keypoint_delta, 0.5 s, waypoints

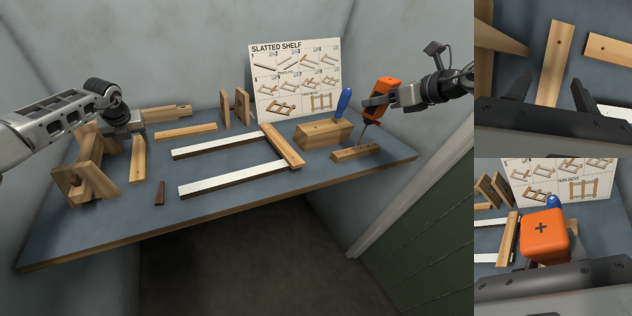R 384 259 521, -39 58 72, 88 0 48, 42. L -337 399 513, -11 94 32, 95 0 32, 65. Base. Camera 456, 0 68 74, 100 0 0

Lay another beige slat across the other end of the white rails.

R500499500535500519464500480 L497540510499499499499499499 B500500500
